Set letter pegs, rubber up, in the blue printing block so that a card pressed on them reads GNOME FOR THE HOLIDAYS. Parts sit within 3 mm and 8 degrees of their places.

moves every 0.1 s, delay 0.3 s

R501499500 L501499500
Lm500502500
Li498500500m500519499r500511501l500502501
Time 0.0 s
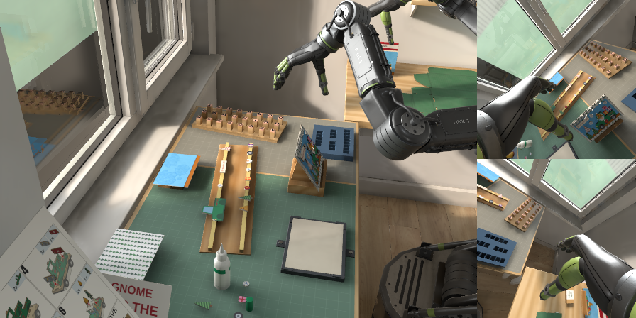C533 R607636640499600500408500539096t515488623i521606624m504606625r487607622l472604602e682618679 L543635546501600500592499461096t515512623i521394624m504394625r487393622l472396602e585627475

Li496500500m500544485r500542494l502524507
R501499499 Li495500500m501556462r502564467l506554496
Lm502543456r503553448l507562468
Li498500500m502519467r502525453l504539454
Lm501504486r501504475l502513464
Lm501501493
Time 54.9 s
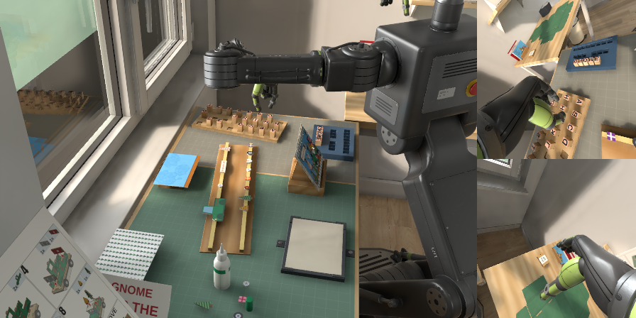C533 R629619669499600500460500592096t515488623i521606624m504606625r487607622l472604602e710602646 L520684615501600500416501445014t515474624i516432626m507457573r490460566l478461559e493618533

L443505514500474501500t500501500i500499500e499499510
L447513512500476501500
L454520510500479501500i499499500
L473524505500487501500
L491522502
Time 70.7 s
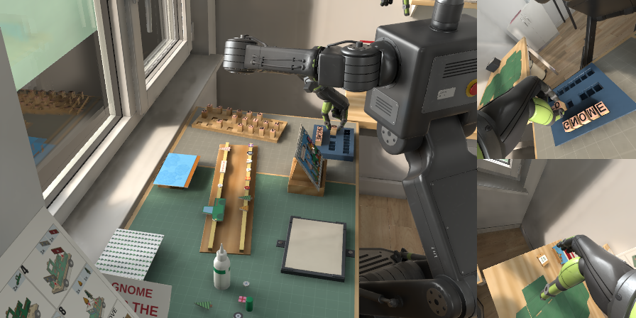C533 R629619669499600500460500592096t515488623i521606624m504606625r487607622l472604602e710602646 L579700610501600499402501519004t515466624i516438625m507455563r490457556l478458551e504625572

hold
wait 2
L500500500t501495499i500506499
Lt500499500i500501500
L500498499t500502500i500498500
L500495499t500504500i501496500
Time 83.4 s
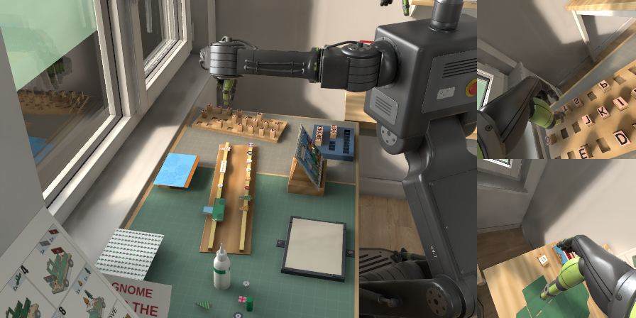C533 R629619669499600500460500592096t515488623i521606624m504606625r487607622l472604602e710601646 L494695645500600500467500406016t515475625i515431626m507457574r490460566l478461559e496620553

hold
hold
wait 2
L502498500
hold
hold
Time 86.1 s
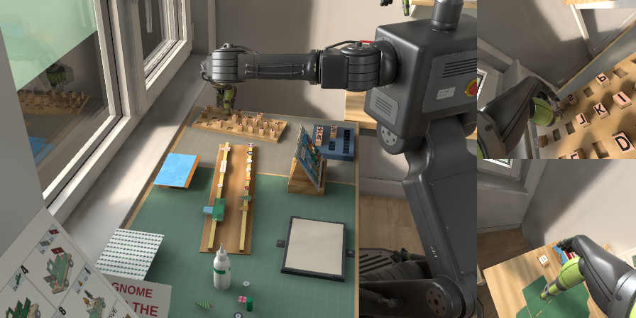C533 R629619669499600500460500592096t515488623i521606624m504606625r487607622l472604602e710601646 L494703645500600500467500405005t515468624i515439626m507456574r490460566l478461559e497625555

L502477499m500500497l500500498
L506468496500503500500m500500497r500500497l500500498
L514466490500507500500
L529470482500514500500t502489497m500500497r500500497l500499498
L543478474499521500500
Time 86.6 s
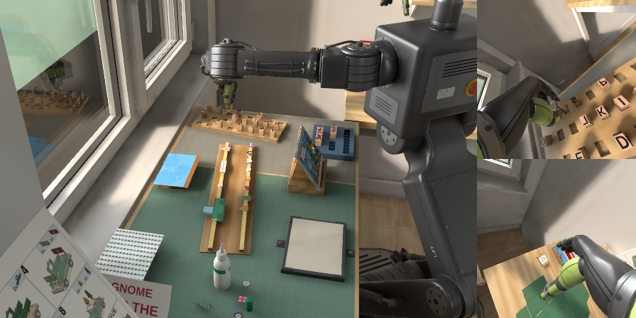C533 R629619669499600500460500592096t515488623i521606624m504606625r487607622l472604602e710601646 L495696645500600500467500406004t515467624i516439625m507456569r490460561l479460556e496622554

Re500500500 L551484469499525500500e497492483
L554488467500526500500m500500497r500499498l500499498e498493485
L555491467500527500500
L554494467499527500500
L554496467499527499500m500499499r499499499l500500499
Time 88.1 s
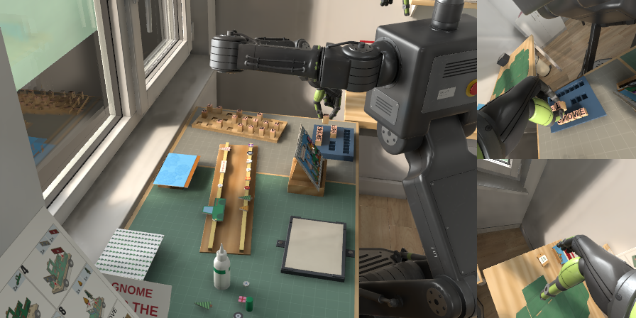C533 R629619669499600500460500592096t515488623i521606624m504606625r487607622l472604602e710601646 L572685599500600500401500511005t515467624i516439625m507455563r490457556l478458551e496616554

hold
hold
L500499499
hold
hold
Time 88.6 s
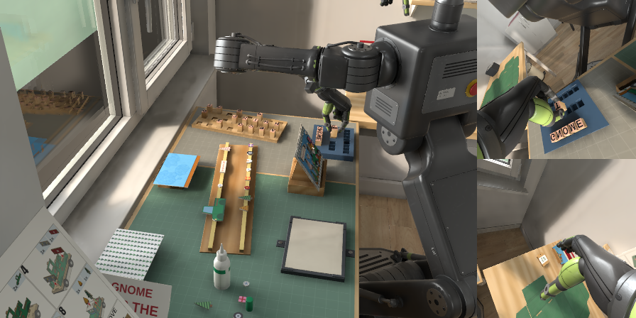C533 R629619669499600500460500592096t515488623i521606624m504606625r487607622l472604602e710601646 L577693596499600500402499519005t515467624i516439625m507455563r490457556l478458551e498620561

hold
L499500499
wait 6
L500501499500499499500
L500504499501499499500
L500508499
L500511499
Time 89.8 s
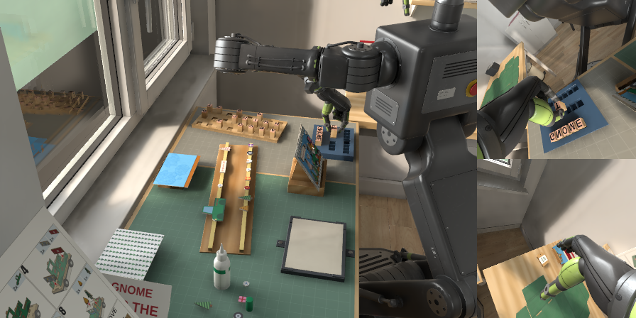C533 R629619669499600500460500592096t515488623i521606624m504606625r487607622l472604602e710601646 L577693596500600500402500518005t515467624i516439625m507455563r490457556l478458551e498620561

L500512500
L500511500
L500508499
L500506499
L500504499
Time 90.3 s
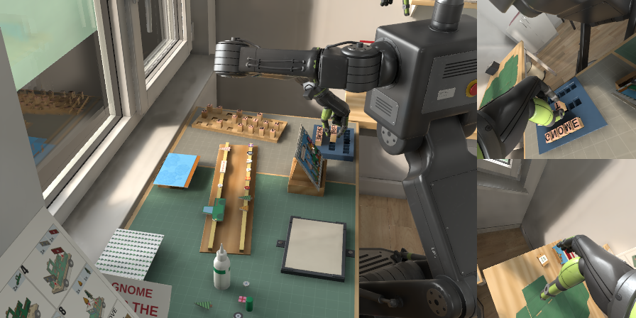C533 R629619669499600500460500592096t515488623i521606624m504606625r487607622l472604602e710601646 L577698596500600501402500518005t515467624i516439625m507455563r490457556l478458551e498623561

hold
L500500499500499500500
hold
hold
L500500499t501491498i501508498
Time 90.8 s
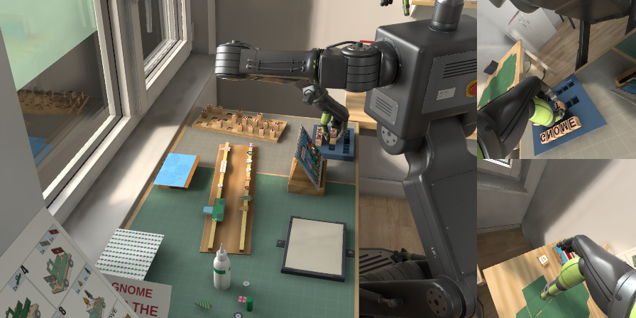C533 R629619669499600500460500592096t515488623i521606624m504606625r487607622l472604602e710601646 L577701596500600501402500518005t515467624i516439625m507455563r490457556l478458551e499625561

Lt500497499i500503499
L501498499t500501500i500499500
L501495499t500503500i500497500
L500487500t500504500i500496500
L497479501500498500500
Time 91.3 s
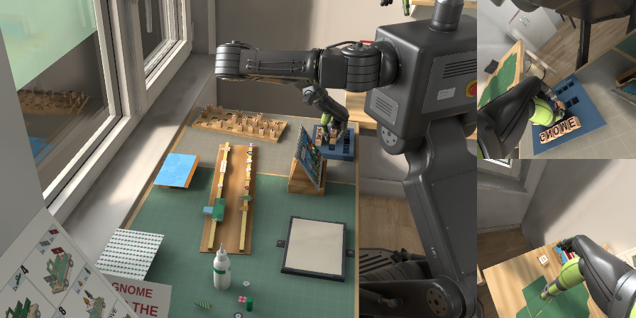C533 R629619669499600500460500592096t515488623i521606624m504606625r487607622l472604602e710601646 L577702596500600501401500517005t515467624i516439625m507455563r490457556l478458551e499625561

L490474505500492500500t500503500m500501503r500502502l500501502e494484486
L481475508500485500500t500502500i500498500m500501507r500501504l501503503
L473481513500479500500t500502500m499501509r500502507l501502505
L469488515500475500500m499500507l501501503
L465492517500473500500i499499500m499500505r500501503l500500502
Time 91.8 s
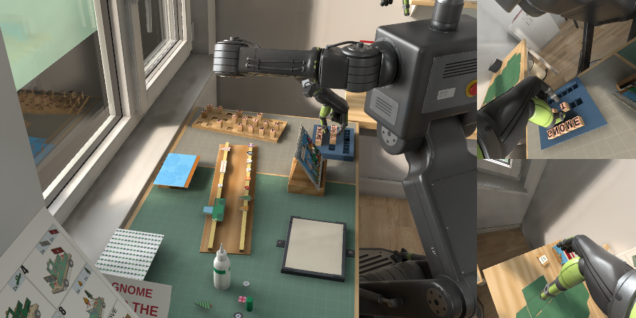C533 R629619669499600500460500592096t515488623i521606624m504606625r487607622l472604602e710601646 L575694597500600501401500512012t515472624i515434625m507455563r490457556l478459551e497621558

L465494518500472500500m500500502r500500502l500500502
L465496518500471500500m500500502r500500502
L464497518500471500500t500501500e498496480
L464498518500472500500r500500502l501500502e500495484
L464498518500472501500i500499500e500496488
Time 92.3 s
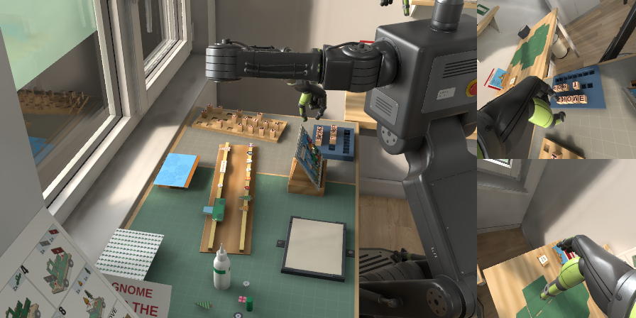C533 R629619669499600500460500592096t515488623i521606624m504606625r487607622l472604602e710601646 L558687605500600501406500466014t515474624i515432625m506457573r490459563l478461556e494617541

L465500518500472501500e500498492
L466502518501472500500r500501501l500500501
L468509516501474500500
L471516514500477500500
L483520509500485500500i500501500
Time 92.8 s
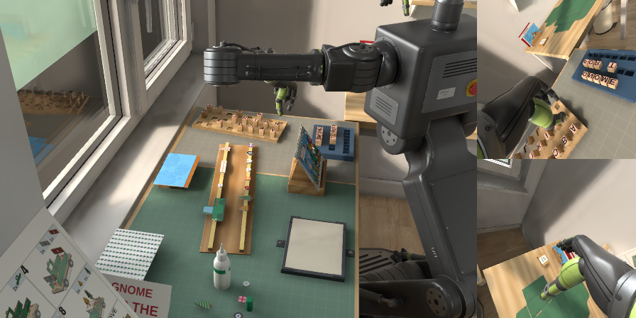C533 R629619669499600500460500592096t515488623i521606624m504606625r487607622l472604602e710601646 L537687615500600500438500422015t515474624i515431625m506457574r490459565l479461559e493616533

L494519503
L500511500
hold
hold
hold
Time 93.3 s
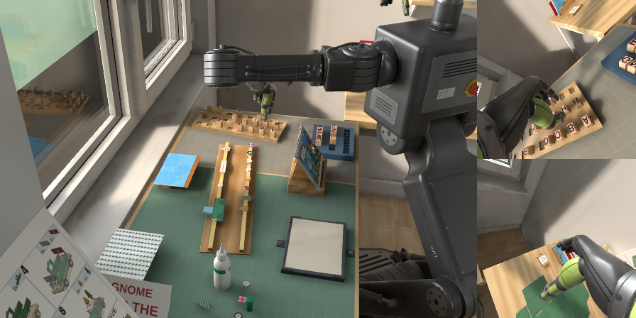C533 R629619669499600500460500592096t515488623i521606624m504606625r487607622l472604602e710601646 L525695622500600500467500406015t515474624i515431625m506457574r490460566l479461559e493618534

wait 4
L500502499500499500500
L500505499
L500509499
L500511500t500496500i500505500
L501510500
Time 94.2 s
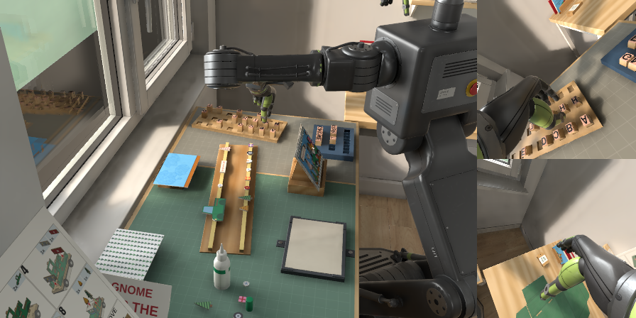C533 R629619669499600500460500592096t515488623i521606624m504606625r487607622l472604602e710601646 L525697622500600500468500405015t515475624i515431625m506457574r490460566l479461559e493619534

L501507499t500496500i500505500
Lt500496500i500505500
Lt500496500i500505500
Li500506500
Lt500499500i500502500
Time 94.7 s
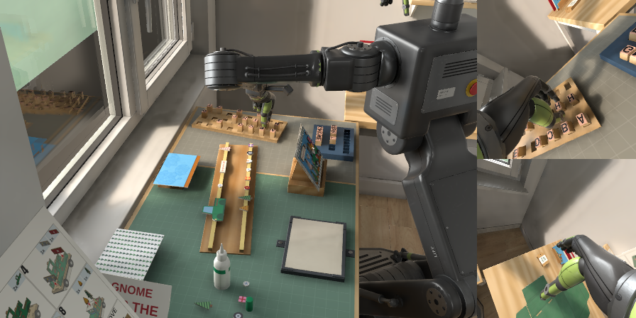C533 R629619669499600500460500592096t515488623i521606624m504606625r487607622l472604602e710601646 L525703622500600500468500405009t515471624i515436626m506457574r490460566l479461559e493620536

Lt501495499i501506498m500500499r500500499l500500499
Lt501491497i502510496m500500497r500500497l500500497
L500498499t501489497i502512496l501500497
L500489499t501489496i502510496m500500497r500500497
L502479499t501488497i502511497m500500497r500500497l501499497e499490495
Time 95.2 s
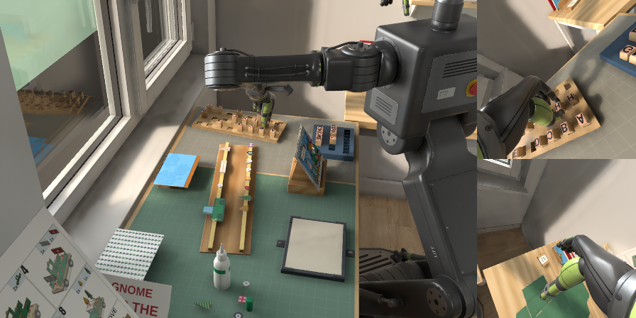C533 R629619669499600500460500592096t515488623i521606624m504606625r487607622l472604602e710601646 L525702622500600500468500405006t515469625i515440626m506457574r490460566l479461559e493620536

L506470497500504500500m500500497
L512467493500509501500m500500497r500500497
L522474486500517501500i501512496m500500497r500500497l500500498
L531482481500525500500
L535488478499529500500m500500497r500499497l500500498
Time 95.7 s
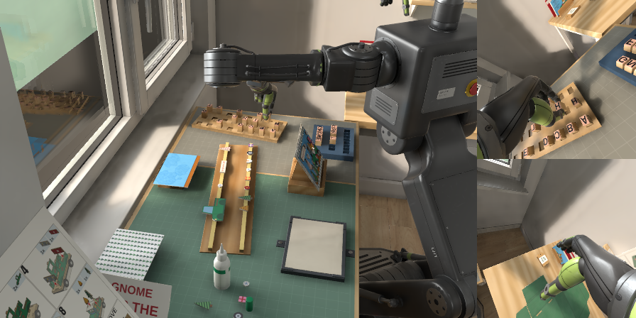C533 R629619669499600500460500592096t515488623i521606624m504606625r487607622l472604602e710601646 L527693621500600500464500407005t515468624i516440626m506456569r490460561l479460555e493617534

L537491477499530500500
L539494476499530499500m500500497l500499499
L538495477500530499500
L538496477500531500500m500499498r499499499l500499499e501499518
L538497476500531500500e501497522
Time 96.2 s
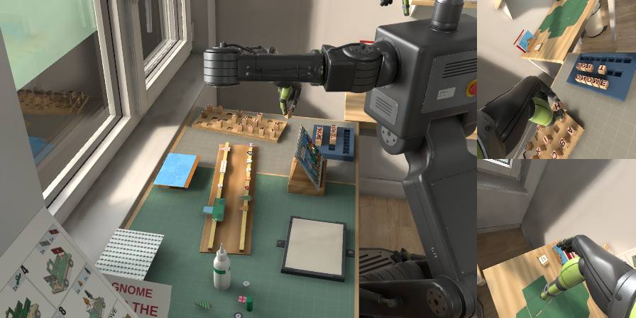C533 R629619669499600500460500592096t515488623i521606624m504606625r487607622l472604602e710601646 L544685610499600500424500435005t515468624i516440626m506456565r491459557l479460552e493616532

L537498477500530500500e502499526
L538501477499530500500r500498499l500499500e503500532
L536508477499528500500e505504536
L531514480500525500500e507507534
L520519487500516500500e507510526
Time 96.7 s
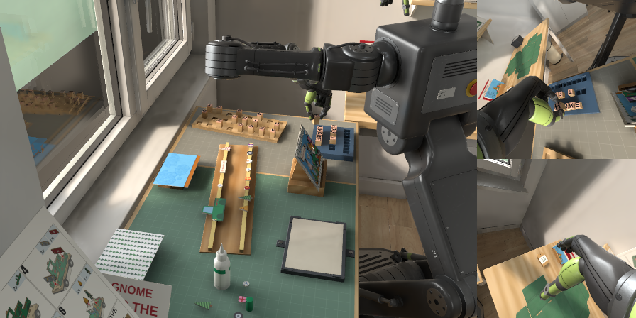C533 R629619669499600500460500592096t515488623i521606624m504606625r487607622l472604602e710601646 L565684598500600501401500487005t515468624i516440626m506455563r490458556l478459551e494615542

L509520494500507500500e503510513
L502512498e502507505
L500504499e499501500
hold
hold
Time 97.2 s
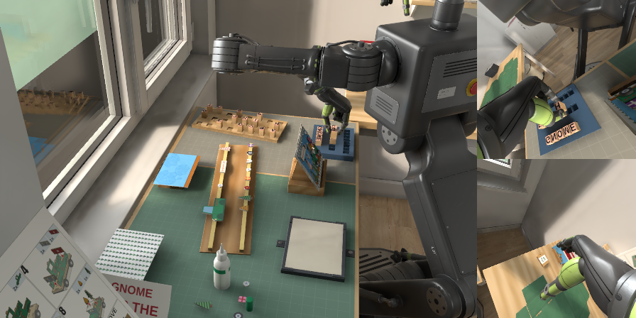C533 R629619669499600500460500592096t515488623i521606624m504606625r487607622l472604602e710601646 L576693591499600500402499519005t515468624i516440626m506455563r490457556l478458551e497619557

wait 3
L500499499
hold
hold
L500501499
L500504499499500500500
L500509499
L500512500
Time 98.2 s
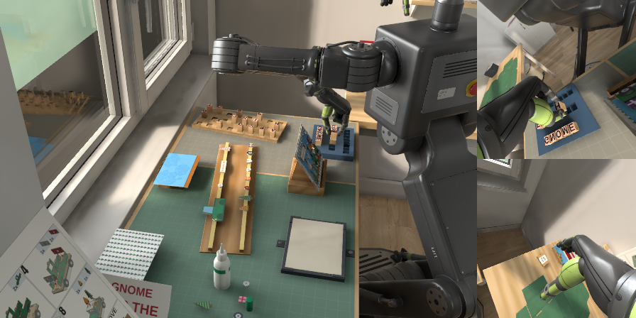C533 R629619669499600500460500592096t515488623i521606624m504606625r487607622l472604602e710601646 L576693591500600500402499519005t515468624i516440626m506455563r490457556l478458551e497619557

L500512500
L500511499
L500508499
L501506499
L500504499
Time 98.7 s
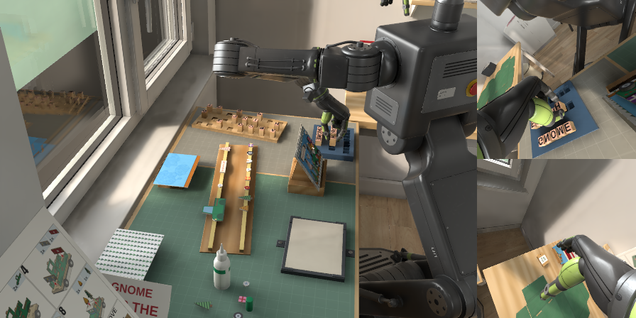C533 R629619669499600500460500592096t515488623i521606624m504606625r487607622l472604602e710601646 L576699591500600499402500519005t515468624i516440626m506455563r490457556l478458551e497622558

hold
L500500499
hold
hold
hold
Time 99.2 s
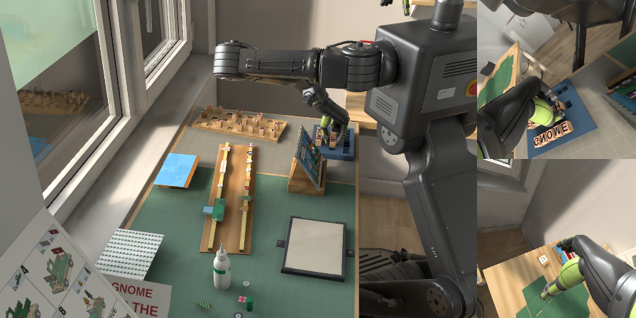C533 R629619669499600500460500592096t515488623i521606624m504606625r487607622l472604602e710601646 L576701591500600499402500519005t515468624i516440626m506455563r490457556l478458551e498624559

Lt501494498i501506498
L500500499t501500500i500501500
L500498499t500502500i500498500
L500495499t500504500i500496500
L500486500t500506500i500493500m500500502r500501502l500501501
L497478501500499500500i499494500m500500504r500504503l501502505
L487472504500494500500t500502500m500501504r500501505l500501503
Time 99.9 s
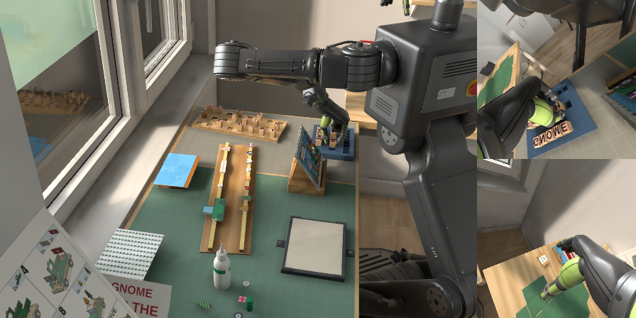C533 R629619669499600500460500592096t515488623i521606624m504606625r487607622l472604602e710601646 L576701591500600499402500519007t515470625i515439626m506455563r490457556l478458551e498624559

L475471509500488500500m500501507r500501503l501502506e491484470
L461476513500482500500m500500504r500499505e491486461
L451482517501477500500m500499504r500501505e492492456
L446489519500475500500m500500502r500501505l500500502e496497459
L445493520500475500500m500500502r500500502e499499467
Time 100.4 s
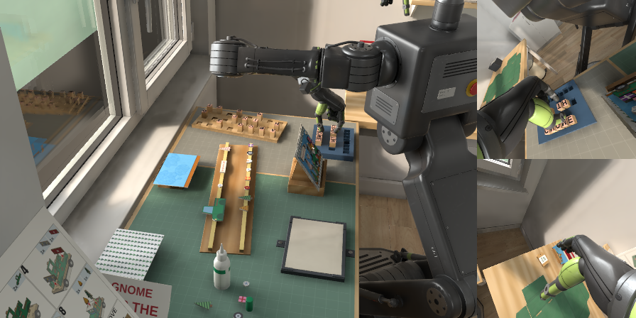C533 R629619669499600500460500592096t515488623i521606624m504606625r487607622l472604602e710601646 L570690593500600499400500510015t515475624i515432626m506456568r490459560l478460555e495618551

L445496520500475500500m500500502r500500501e500499474
L445496519500475501500m500500502e501499480
L445497520500474501500e501499486
L445498520501474501500t500501500m500500502e501500491
L445499520501474501500e500500496
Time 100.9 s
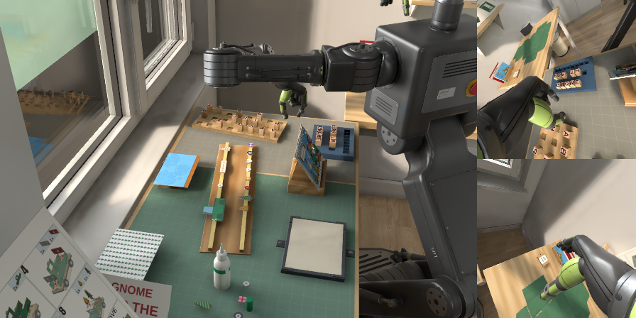C533 R629619669499600500460500592096t515488623i521606624m504606625r487607622l472604602e710601646 L541684603501600500407501464015t515474624i515431626m507456572r490460565l478461559e493616531

L445501520500474501500
L445503520500475501500
L447506519501476501500
L452514517501477501500
L460521515501481501500
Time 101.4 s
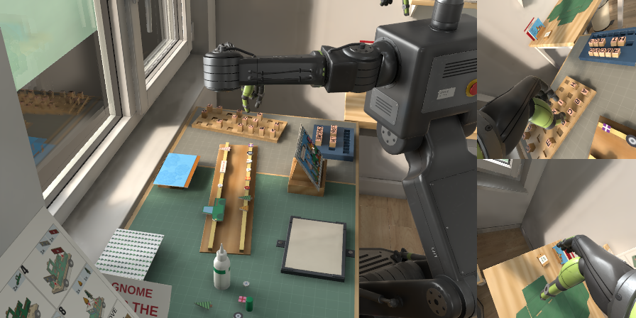C533 R629619669499600500460500592096t515488623i521606624m504606625r487607622l472604602e710601646 L510684614500600500435500424016t515475624i515432626m507456574r490460566l478461559e494616527

L477523509500489501500
L493521504500496501500e500504511
L501513501
L502503500
hold
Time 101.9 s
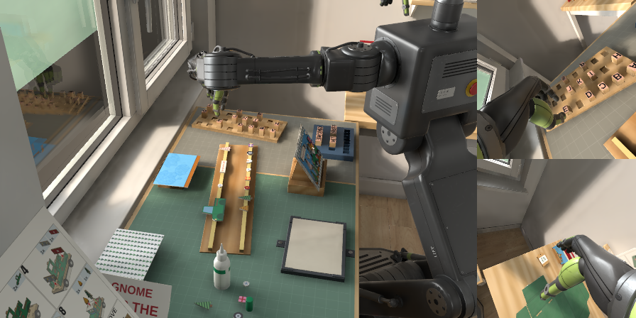C533 R629619669499600500460500592096t515488623i521606624m504606625r487607622l472604602e710601646 L486693623500600500467500406016t515475624i515432626m507456575r490460566l478461559e493619533

hold
hold
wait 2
L502498500
hold
hold
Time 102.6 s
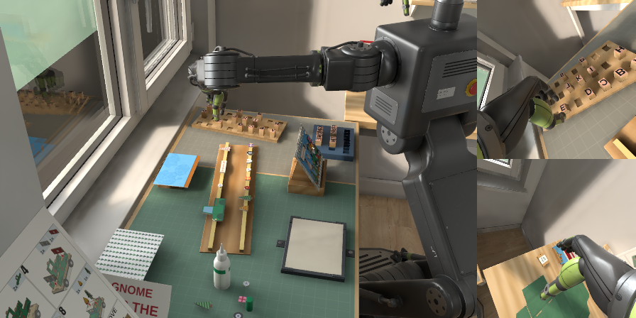C533 R629619669499600500460500592096t515488623i521606624m504606625r487607622l472604602e711601646 L486697623499600500467500406016t515475624i515432626m507456575r490460566l478461559e493619535

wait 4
L501501499500499500500
L501505499
L501509499
L501511500t500495500i501507500
L501510500
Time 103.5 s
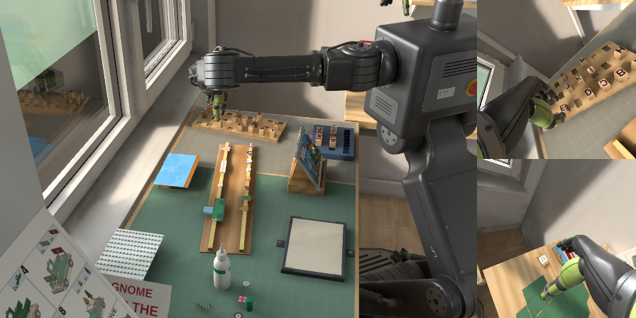C533 R629619669499600500460500592096t515488623i521606624m504606625r487607622l472604602e710601646 L487697623500600500468500405016t515475624i515432626m507456575r490460566l478461559e493619535

L501506499t500495500i501507500
L501502499t500495500i501507500
Lt500496500i501506500
Lt500499500i500503499
Lt500495498i500506497m500500499
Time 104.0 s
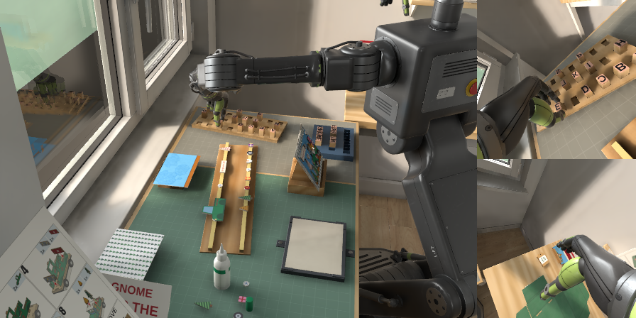C533 R629619669499600500460500592096t515488623i521606624m504606625r487607622l472604602e710601646 L487702623500600500468500405008t515470624i516438626m507456575r490460566l478461559e494621536

Lt501490497i501510496m500500497r500500497l501500498
Lt501487496i502512496
L500497499m500500497r500500497l501499497
L501488499m500500497r500500497
L502476499500501500500m500500497r500500497l501500498
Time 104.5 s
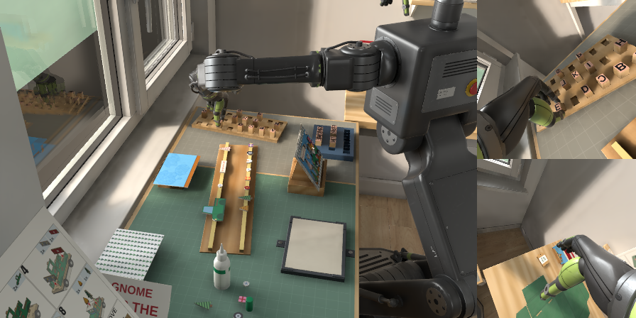C533 R629619669499600500460500592096t515488623i521606624m504606625r487607622l472604602e710601646 L487702623500600500468500405006t515470624i516441625m507456573r490460564l479461558e494622536

L508467497500503500500t501489497m500500497r500500497l500500498
L517464493500507500500
L533470486500515500500m500500497r500500497l500500498
Re500500500 L548478479500522500500e501493483
L555485476500525500500m500500497r500499498l500499498e502495486
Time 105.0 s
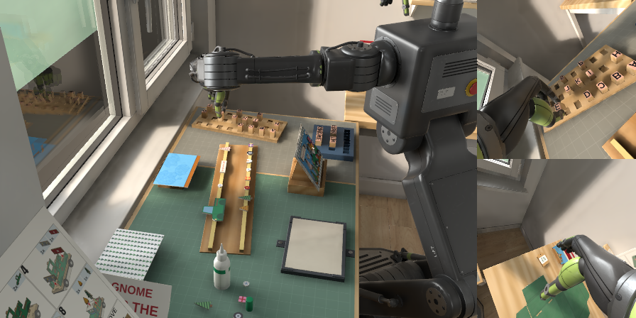C533 R629619669499600500460500592096t515488623i521606624m504606625r487607622l472604602e710601646 L489692622499600500465500406006t515469624i516441625m507456569r490460560l479460555e493619533

L559488475499527499500e501497490
L560490475499528499500m500500497r499499499l500499498
L559490475500527499500
L559490475500527500500m500499498r499499499l500499499
L560490475499527500500
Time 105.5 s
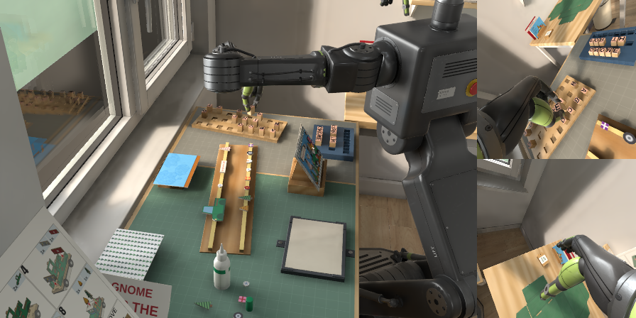C533 R629619669499600500460500592096t515488623i521606624m504606625r487607622l472604602e710601646 L516682611499600500429500430006t515469624i516441625m507456565r491459557l479459552e494616525

L560491475499527499500
L560492474499527499500r500498499e499495522
L558499475500527499500e499495530
L557508476500526499500e501497540
L551521478499523500500e503506546
